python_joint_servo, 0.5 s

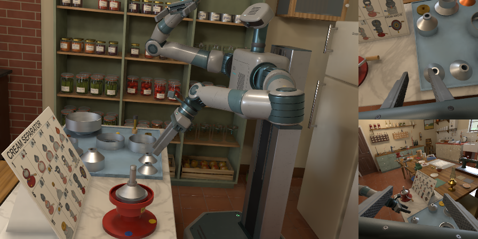R joints 94 30 -23 130 -94 91 61, 464 -52 597, 55 77 -33, 73 -63 -27, 128. L joints 92 70 -100 136 -126 68 65, 556 326 122, 55 -6 -83, -14 -99 -2, 50. Torso joints 644. Base. Camera 801 1526 601, -25 -93 -28, -97 23 9
right.servo_j([1.634, 0.519, -0.399, 2.266, -1.649, 1.592, 1.064])
right.gripper.move(0.128)
left.servo_j([1.608, 1.230, -1.752, 2.373, -2.207, 1.188, 1.137])
left.gripper.move(0.050)
torso.move(0.644)
base.move(0.000, 0.000, 0.000)

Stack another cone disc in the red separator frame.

right.servo_j([1.633, 0.520, -0.399, 2.268, -1.649, 1.591, 1.064])
left.servo_j([1.596, 1.170, -1.762, 2.409, -2.184, 1.164, 1.106])
